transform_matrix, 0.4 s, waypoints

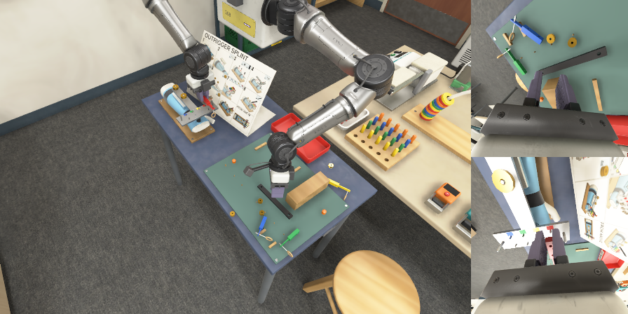R 369 115 173, 0 0 -100, -100 7 0, 13. L 411 590 100, 20 24 -95, -62 -72 -31, 26. Base. Camera 817 871 927, -38 -46 -80, -77 64 -1
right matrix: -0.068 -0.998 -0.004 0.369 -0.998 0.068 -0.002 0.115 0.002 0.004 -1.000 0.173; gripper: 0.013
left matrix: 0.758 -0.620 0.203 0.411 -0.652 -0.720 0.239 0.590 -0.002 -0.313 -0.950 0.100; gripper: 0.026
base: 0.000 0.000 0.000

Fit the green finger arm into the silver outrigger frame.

right matrix: -0.068 -0.998 -0.004 0.369 -0.998 0.068 -0.001 0.115 0.002 0.004 -1.000 0.172; gripper: 0.000
left matrix: 0.955 -0.290 0.060 0.411 -0.296 -0.940 0.172 0.661 0.006 -0.182 -0.983 0.076
